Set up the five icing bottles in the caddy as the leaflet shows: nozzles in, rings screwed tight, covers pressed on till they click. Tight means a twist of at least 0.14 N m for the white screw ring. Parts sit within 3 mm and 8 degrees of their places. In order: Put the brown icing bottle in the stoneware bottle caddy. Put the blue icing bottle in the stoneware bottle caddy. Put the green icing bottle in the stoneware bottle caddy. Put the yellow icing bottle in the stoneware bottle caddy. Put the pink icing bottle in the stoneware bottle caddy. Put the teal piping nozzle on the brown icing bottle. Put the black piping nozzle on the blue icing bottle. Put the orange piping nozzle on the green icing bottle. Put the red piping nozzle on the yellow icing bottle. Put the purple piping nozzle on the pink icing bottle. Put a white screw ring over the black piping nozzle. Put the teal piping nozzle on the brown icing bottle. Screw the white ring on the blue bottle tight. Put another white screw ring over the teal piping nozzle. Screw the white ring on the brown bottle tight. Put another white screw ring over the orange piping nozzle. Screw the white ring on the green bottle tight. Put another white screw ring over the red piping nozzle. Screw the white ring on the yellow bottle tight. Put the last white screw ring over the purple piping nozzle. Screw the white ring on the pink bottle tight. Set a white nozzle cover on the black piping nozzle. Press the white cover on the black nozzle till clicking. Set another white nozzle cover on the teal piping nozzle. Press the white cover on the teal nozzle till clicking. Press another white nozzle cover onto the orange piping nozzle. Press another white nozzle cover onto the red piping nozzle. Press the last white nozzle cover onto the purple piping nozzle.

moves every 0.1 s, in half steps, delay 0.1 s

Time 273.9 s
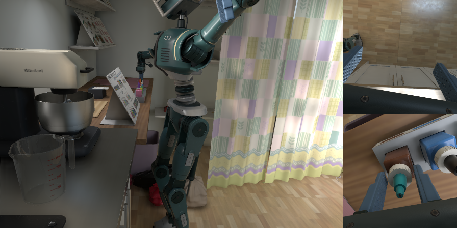C517 R439587770500600500499500400042e485519713 L538482432532595498493500400110e565453490

R500500500500398500500
R500500500500400500500e499500498
R500500500502398499500
R500500500503396501500
R500500500500402500500e503502496
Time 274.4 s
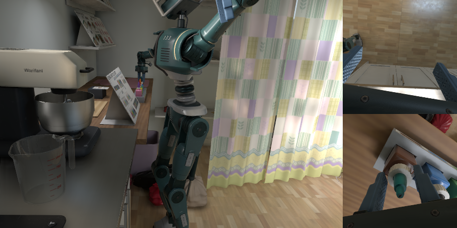C517 R439587770500600500579500439042e485519713 L538482432533595498492500400110e565452490

R500500500500424500500
R500500500500450500480
R501500502500474500500
hold
hold
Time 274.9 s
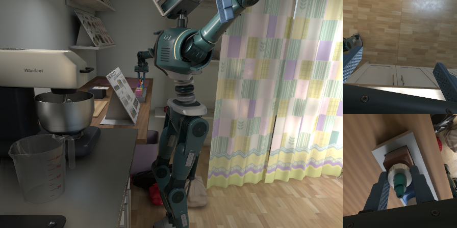C517 R439587770500600500599500485033e485519713 L538482432532595498492500400110e565452490

hold
hold
R499500498500534500500
R499500498500568500500
R500502500500584500500e502506499
R500502500500584500500
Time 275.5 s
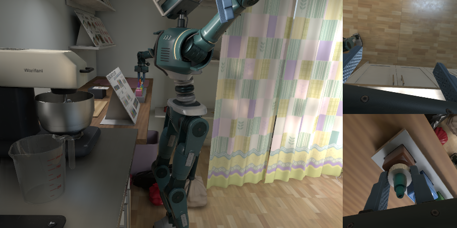C517 R439587770500600500589500455032e485518713 L538482432532595498492500400110e565452490

R500502500500578500500
R500502500500568500500
R500500500500556500500
R500500500500546500500
R500500500498540501500e503506496
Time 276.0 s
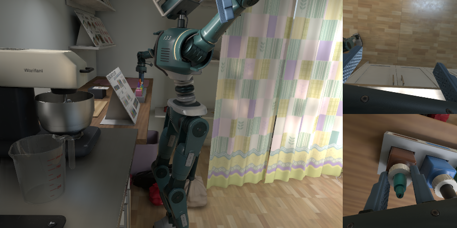C517 R439587770500600500547500412032e485518713 L538482432532595498493500400110e565453490

R500500500500538500500
R500500500500538500500
R500500500500538500500
R500500500500538500500
R500500500500538500500
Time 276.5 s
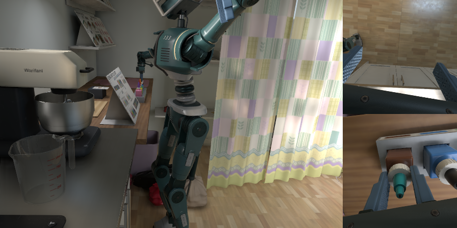C517 R439587770500600500513500401032e485519713 L538482432532595498493500400110e565452490

R500500500500538500500
R500500500500536500500
R500500500498528501500
R500500500498518501500e503508496
R500500500500496500500
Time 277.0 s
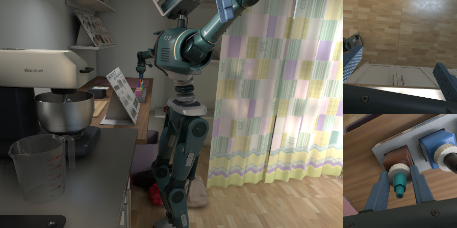C517 R439587770500600500484500401032e485518713 L538482432532595498492500400110e565452490

hold
R500500500500494500500
hold
hold
R500500500500500500510
hold
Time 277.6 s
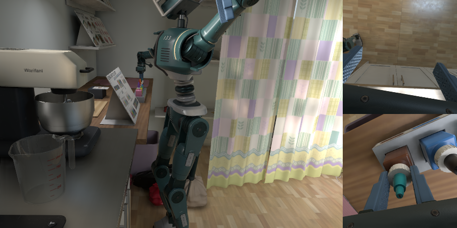C517 R439587770500600500488500401032e485519713 L538482432532595498492500400110e565453490

hold
hold
R500494500
R500478500
R499460498500498500500
